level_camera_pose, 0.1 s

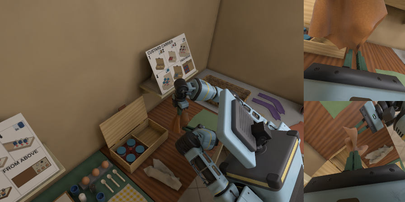R 173 827 857, 6 100 4, 42 1 -91, 2. L 227 984 873, -73 24 64, 66 0 75, 13. Base. Camera 1141, 0 65 76, 100 0 0
R543707464506600504542501409002 L557746468427524564566500575013 B500500500

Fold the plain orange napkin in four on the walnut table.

R543707464506600504542501409006 L557746468427524564566500575006
